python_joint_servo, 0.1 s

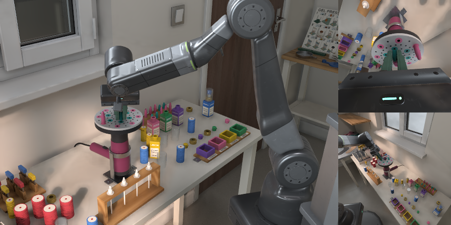R joints -71 29 84 -26 65 89, 365 431 260, 40 -6 -91, 13 99 0, 11. Torso joints 424. Base. Camera -715 583 831, 85 -24 -46, -26 -96 2
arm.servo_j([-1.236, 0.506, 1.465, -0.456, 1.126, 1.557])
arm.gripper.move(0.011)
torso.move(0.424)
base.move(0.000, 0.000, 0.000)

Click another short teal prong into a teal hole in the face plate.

arm.servo_j([-1.235, 0.513, 1.471, -0.459, 1.116, 1.562])
arm.gripper.move(0.000)
